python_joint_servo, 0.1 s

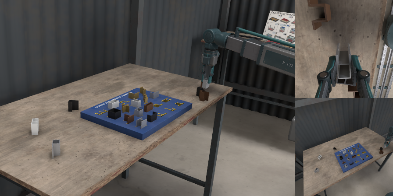R joints 13 95 70 70 0 -95 76, 634 -131 925, 0 0 -100, -100 -3 0, 21. Torso joints 607. Base. Camera -9 1518 1465, 48 -80 -36, -84 -54 6
arm.servo_j([0.220, 1.662, 0.070, 0.070, -0.001, -1.660, 1.323])
arm.gripper.move(0.021)
torso.move(0.607)
base.move(0.000, 0.000, 0.000)

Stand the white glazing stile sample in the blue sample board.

arm.servo_j([0.159, 1.730, 0.074, 0.074, -0.001, -1.731, 1.383])
arm.gripper.move(0.000)
